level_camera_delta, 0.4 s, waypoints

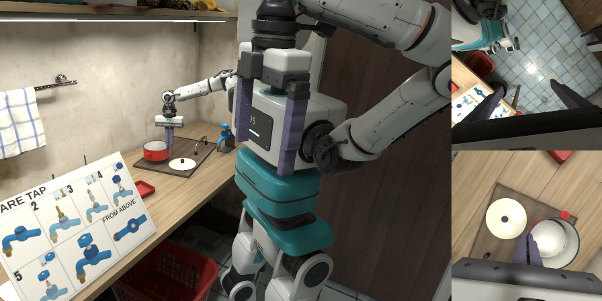R -244 638 1402, 0 99 -14, -100 1 4, 4. L 72 210 481, 0 100 0, 43 0 -90, 128. Base. Camera 707, 2 41 91, 100 -5 0

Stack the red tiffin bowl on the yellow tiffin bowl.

R490410490499500501496 L500501499500500500500 B500500500
